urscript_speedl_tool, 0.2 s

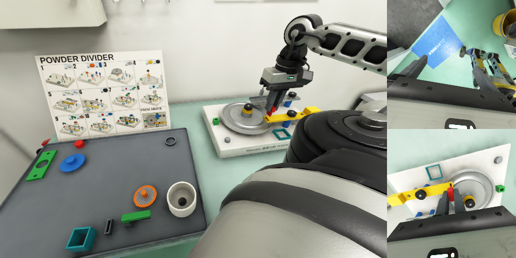R 254 275 414, 0 100 0, -98 0 -18, 13. L -428 225 -287, 0 100 0, 68 0 73, 110. Base. Head -47 42. Camera 422, 0 67 74, 100 0 0

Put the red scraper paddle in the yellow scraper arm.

speedl(in_tool([-0.005, -0.008, 0.024, 0.00, 0.00, 0.00]), a=5) # right
rq_move(254) # right
speedl(in_tool([0.000, 0.000, 0.000, 0.00, 0.00, 0.00]), a=5) # left
rq_move(0) # left
set_base([0.000, 0.000, 0.00])
set_head([0.00, 0.00])
